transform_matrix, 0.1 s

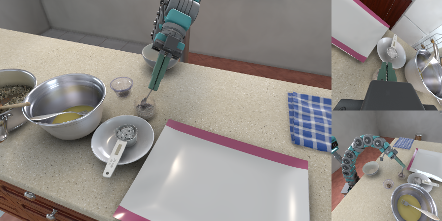R 631 -33 1028, 70 -39 -60, -12 -89 43, 2. Camera 1117 -28 1402, -72 4 -70, 6 100 -1
matrix: 0.707 -0.117 0.698 0.631 0.233 -0.893 -0.386 -0.033 0.668 0.435 -0.604 1.028; gripper: 0.002

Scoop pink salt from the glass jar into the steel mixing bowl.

matrix: 0.707 -0.117 0.698 0.631 0.233 -0.893 -0.386 -0.033 0.668 0.435 -0.603 1.028; gripper: 0.000
